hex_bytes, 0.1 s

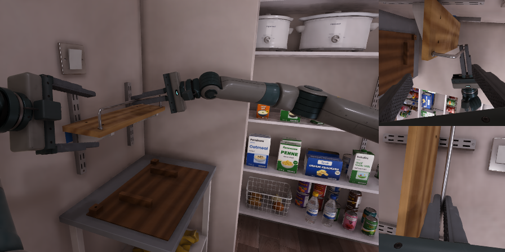R -181 123 743, -97 23 12, -22 -97 8, 7. L -231 131 499, 28 30 91, -12 -93 34, 110. Base. Camera 1238, 1 27 96, 100 -3 0

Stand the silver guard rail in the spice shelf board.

8057F680A800800800FFF80080080080080080023F800800800
